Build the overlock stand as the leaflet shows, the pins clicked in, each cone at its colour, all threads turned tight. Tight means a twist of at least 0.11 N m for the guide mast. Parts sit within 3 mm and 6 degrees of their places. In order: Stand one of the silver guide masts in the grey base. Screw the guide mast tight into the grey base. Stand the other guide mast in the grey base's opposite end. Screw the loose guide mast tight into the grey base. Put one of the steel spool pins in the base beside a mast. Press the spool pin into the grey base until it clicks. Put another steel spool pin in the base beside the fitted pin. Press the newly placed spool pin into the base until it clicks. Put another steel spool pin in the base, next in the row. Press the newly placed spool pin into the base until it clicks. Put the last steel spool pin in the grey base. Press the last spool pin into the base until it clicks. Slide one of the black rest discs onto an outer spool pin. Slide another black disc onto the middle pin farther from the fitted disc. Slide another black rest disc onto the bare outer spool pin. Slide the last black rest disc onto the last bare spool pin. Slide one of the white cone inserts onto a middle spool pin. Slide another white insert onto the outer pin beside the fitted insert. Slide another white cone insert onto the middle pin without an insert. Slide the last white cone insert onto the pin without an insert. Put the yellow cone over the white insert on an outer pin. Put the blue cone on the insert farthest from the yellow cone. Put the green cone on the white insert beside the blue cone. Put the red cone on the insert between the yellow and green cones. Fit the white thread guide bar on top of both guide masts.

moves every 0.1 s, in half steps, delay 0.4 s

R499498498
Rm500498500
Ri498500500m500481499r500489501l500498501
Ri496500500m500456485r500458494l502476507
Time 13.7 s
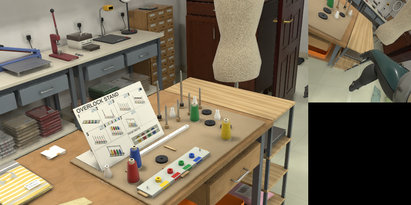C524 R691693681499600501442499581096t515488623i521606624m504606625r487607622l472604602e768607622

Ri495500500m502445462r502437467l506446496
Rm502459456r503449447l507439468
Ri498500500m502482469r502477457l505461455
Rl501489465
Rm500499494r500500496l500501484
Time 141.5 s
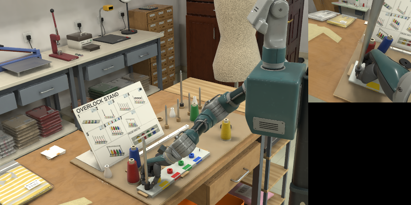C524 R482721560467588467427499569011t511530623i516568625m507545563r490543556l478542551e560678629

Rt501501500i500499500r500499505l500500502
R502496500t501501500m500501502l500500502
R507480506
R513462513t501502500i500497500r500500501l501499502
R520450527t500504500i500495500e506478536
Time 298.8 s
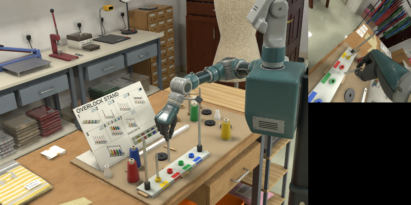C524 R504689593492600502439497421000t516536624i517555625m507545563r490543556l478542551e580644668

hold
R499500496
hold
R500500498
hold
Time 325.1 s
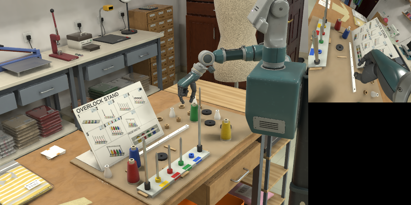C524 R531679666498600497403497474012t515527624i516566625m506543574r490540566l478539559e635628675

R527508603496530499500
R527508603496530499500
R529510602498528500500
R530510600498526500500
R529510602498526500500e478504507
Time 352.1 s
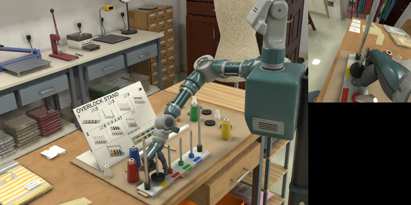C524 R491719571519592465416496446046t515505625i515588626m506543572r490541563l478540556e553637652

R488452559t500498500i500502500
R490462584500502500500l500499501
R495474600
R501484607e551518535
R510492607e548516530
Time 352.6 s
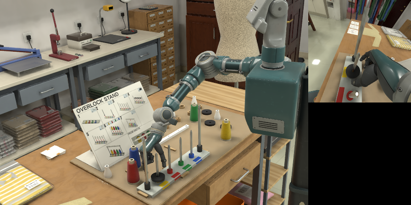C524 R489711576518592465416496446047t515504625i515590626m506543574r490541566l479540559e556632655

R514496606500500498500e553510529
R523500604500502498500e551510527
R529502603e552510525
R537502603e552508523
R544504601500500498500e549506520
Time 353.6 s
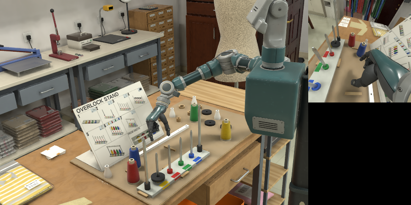C524 R497705631519592464415497448049t515503625i515591626m506543574r490541566l479539560e584636671

R581508573e564498509
R587506568500502498500e562494508
R590506562
R593506557
R597506550499500498500
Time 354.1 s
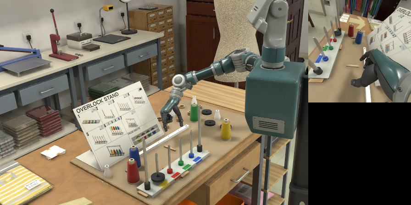C524 R514707654519591464414498449049t515503625i515591626m506543574r490541566l479539560e600636675

R600504546
R603506541500502498500
R604508537
R605510533
R603512533
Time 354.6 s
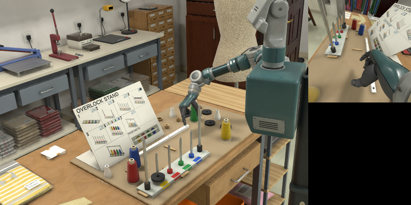C524 R539709671519591463413498450049t515503625i515591626m506543574r490541566l479539560e618634677

R601516532
R588518529
R564520525
R535516517
R515508506
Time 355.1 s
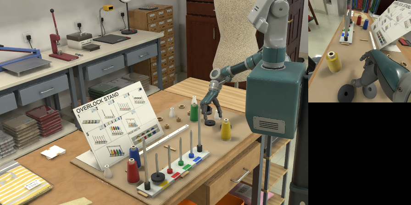C524 R566712682519591463413499451049t515503625i515591626m506543574r490541566l479539560e636631674

R502500499
hold
hold
hold
R500510498
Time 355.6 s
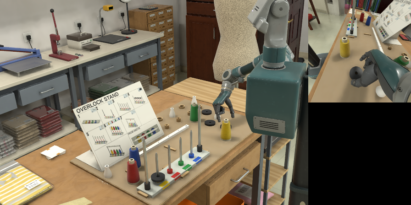C524 R581716688520591463413499451049t515503625i515591626m506543574r490541566l479539560e640630673

R499522498
R499536498e474514506
R500542498500500498500
R500538498
R503528497
R503514497
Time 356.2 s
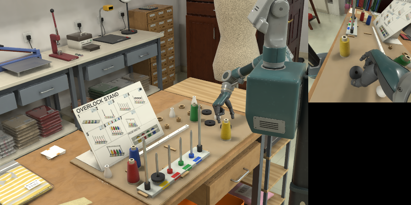C524 R581718688520591463413499451049t515503625i515591626m506543574r490541566l479539560e639631673

hold
R501500496
Rt499502500i500498500
Rt499504500i500496500
hold
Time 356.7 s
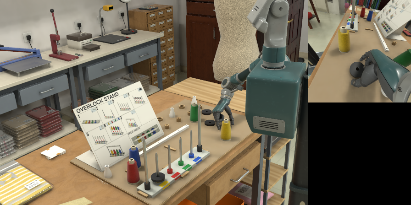C524 R581727688520591463413499451049t515503625i515591626m506543574r490541566l479539560e634635674

Ri500496500
Rt500505500i500496500
Ri500495500
Rt499500500i500495500
Ri500495500
Ri500495500
Rt499499500i500495500
Ri500495500
Ri500495500
Ri500495500
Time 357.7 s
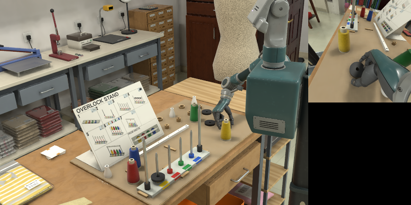C524 R580727688520591463413500451044t516504624i515583625m506543574r490541566l479539560e634635674

Ri500495500
Ri500495500
Ri500495500
Ri500495500
Ri500494500
hold
Ri500493500
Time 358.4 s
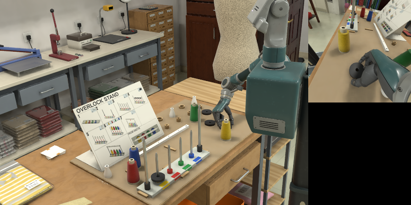C524 R580727688520591463413499451042t516504624i515579626m506543574r490541566l479539560e634635674

hold
Ri500492499
Ri500491499
Rt500501500i500496499
Rt500510500i501490498m500500499r500500499l500500499
Rt501519500i502482496m500500497r500500497l501500497
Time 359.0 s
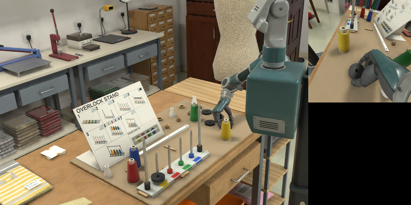C524 R580727688520591463413499451040t515504624i515575626m506543574r490541566l479539560e634635674

Rt501525499i503477494
Rt501524498m500500497r500500497l501501497
Rt501525498m500500497r500500497l501500497
Rt501524498m500500497l500500498
Rm500500497r500500497l500500498
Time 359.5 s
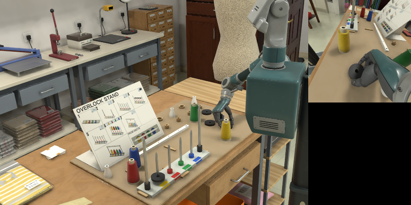C524 R581727688520591463413499451038t515505624i515572625m506543572r490541564l479539558e634635674

R501498494
R501486494m500500497r499500497l500501498
R497472493
R481466483m500500497r500501498l500501498
R461468466500498500500
R440466451500496500500
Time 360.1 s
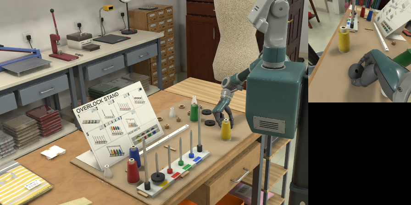C524 R581727688520591463413500451037t515505625i516571626m506544567r491540560l479539554e634635674

R428462440500494500500m500501499r500501499l500501499
R424462431500494500500
R424462429500494502500
R427462427500494502500r499501499e471496508
R429460428500494500500
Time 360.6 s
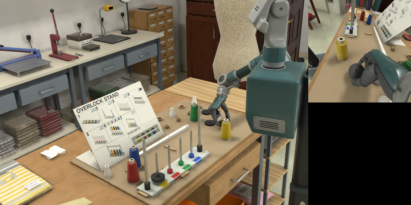C524 R573719682521591464414500450037t515505625i516571626m506544564r490541557l479541552e636632674

R429460428500494500500
R432460424500494500500
R432460422500492500500
R434460423500492502500e447498506
R434460421500494502500
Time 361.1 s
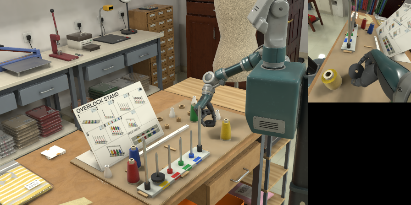C524 R553709664523591465417500444038t515505625i516571626m506545563r490542556l478542551e630631675

R437460419500494500500
R439460418500494500500
R441460418500494500500e433492498
R444460417500494502500
R445462413500494502500
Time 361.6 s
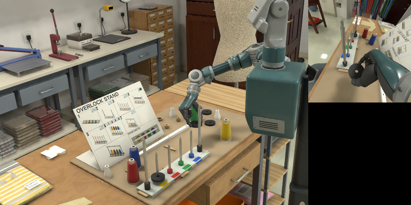C524 R535699644525591467421499439038t515505625i516571626m506545563r490542556l478542551e617631677

R447468411500494500500
R453476413
R466488428500498500500e442496484
R478500447e463496489
R490504471
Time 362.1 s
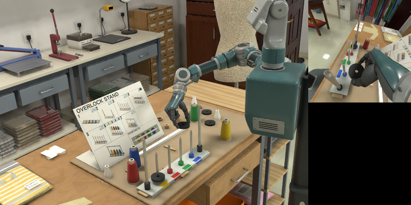C524 R519689623527591468424499435038t515505625i516571626m506545563r490542556l478542551e599629676

hold
hold
hold
R510500484501500502500
R520500470503500503500
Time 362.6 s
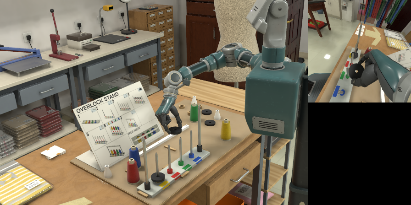C524 R510686607528591469426500433038t515505625i516571626m506545563r490542556l478542551e586629673

R523502464506500501500
R520506466504500501500
R515512473
R510522484
R504540491
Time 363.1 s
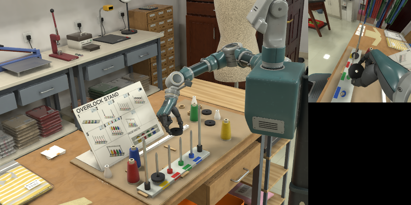C524 R512687604527591470426499433038t515505625i516571626m506545563r490542556l478542551e587628673

R501560494e489526493
R499576496e491530494
R501582496
R501584496502500500500
R501580496
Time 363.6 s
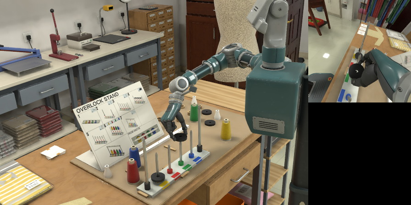C524 R515692599526592471426500433038t515505625i516571626m506545563r490542556l478542551e586630673

R500564498
R502544499
R500522498e497506497
Re496498499
hold
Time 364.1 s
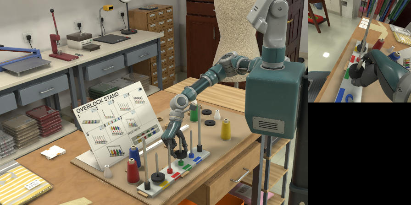C524 R515713599527592471426501433038t515505625i516571626m506545563r490542556l478542551e583640670

hold
Rt501518499i501484496
Rt500506500i500494499
Rt500499500i500501500
Rt500499500i501501500
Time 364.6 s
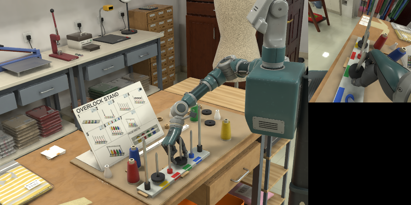C524 R515719599526592471426500433038t515505625i516571626m506545563r490542556l478542551e582643669

Rt500498500i501502500
Rt500498500i500502500
Rt500495500i500507500m500500502r500499501l500499501
Rt500495500i500513500m500499506r500497503
Rt500498500i500512500m500498507r500498506l501498505
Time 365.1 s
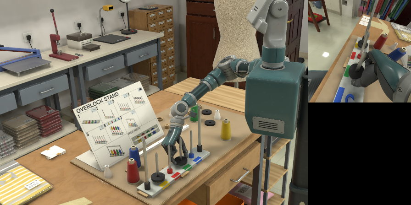C524 R515719599526592471426500433041t515503624i515573626m506545563r490542556l478542551e582643669

Rt500502500m500499507l501499504
Rt500504500i499503500m500500505
Rt500505500m500501504r500500502l500500502
Rt500505500r500500502
Rr500500502l500500502
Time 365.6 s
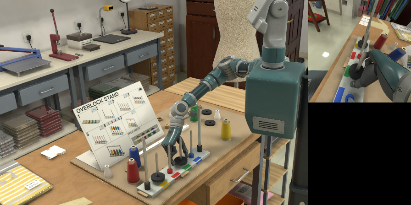C524 R515719599526592471426500433051t515498624i516586626m506543568r490540559l478540553e582643669

Rr500500502
Rr500500502l500500502
Rt500502500
Rl501500501
R500496498l501500501
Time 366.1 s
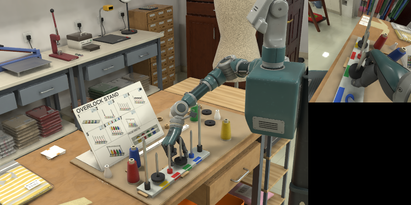C524 R515719599526592471426500433047t515504624i515589626m506544574r490540564l478540557e582643669

R495480503t500502500
R489460510t500499500i500502499
R486444523500506500500
R488438540500514500500t500498500i500502500
R495442567500524500500
R504450587500532500500t500499500e566468524
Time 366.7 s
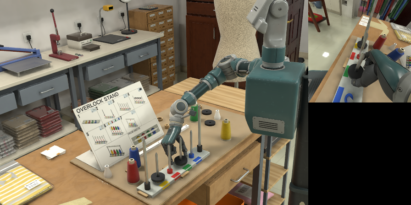C524 R514717600526592472426500433046t515505624i515589626m506544574r490540566l479539559e582642669

R512458597500536500500e575470522
R516466596500538500500e576472518
R517474592498538500500e573478513
R518478589500538500500
R521482585500538500500
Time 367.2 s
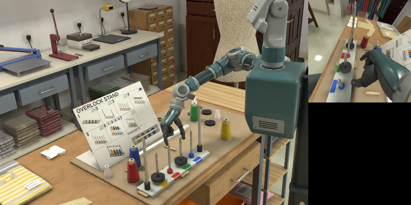C524 R513702616520592467414500449049t515503624i515591625m506544574r490540566l479539559e593634674

R524484582500538500500
R527486578500536500500
R527488576500536500500
R526490574500538500500
R526492574500538500500
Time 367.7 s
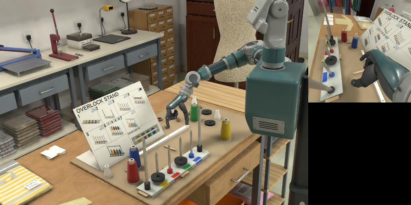C524 R517696641507592461402500482049t515503624i515591626m506544574r490540566l479539559e613628677

R528492572500538500500
R530494571500538500500
R531494569502538500500
R531496569502538500500
R533498569500538500500
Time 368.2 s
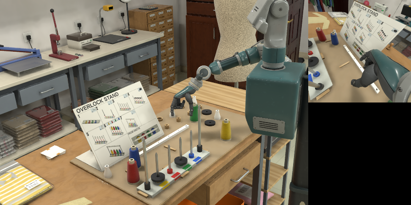C524 R524693662493591460401500516049t515503624i515591626m506544574r490540566l479539559e628626676

R535500570500538500500
R535500570500538500500
R535502568500538500500
R537506568500538500500
R541508571500538500500
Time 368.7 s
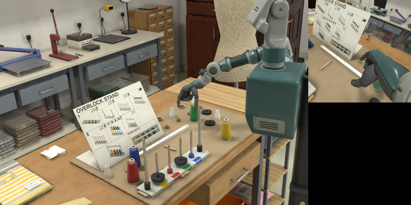C524 R532693682479591464413500549049t515503624i515591626m506544574r490540566l479539559e640625673

R543508572502538500500
R545512572502538500500
R546518575500538500500
R548524575500538500500
R552532576500538498500
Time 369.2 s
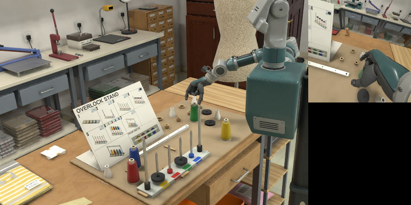C524 R541694702468591473435500576049t515503624i515591626m506544574r490540566l479539559e646624671

R554542575500536498500
R553554564502532500500
R547562552502528500500
R533558533502518500500e474508512
R519548515e475506511
